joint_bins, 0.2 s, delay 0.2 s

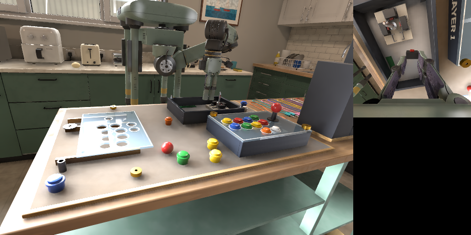R joints -80 112 71 125 62 92 -124, 575 71 105, 1 0 -100, 97 -25 1, 27. Torso joints 607. Base. Camera 1235 -357 305, -85 38 -38, 38 92 8

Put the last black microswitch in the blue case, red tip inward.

121 127 127 131 129 126 124 36 128 128 128 128
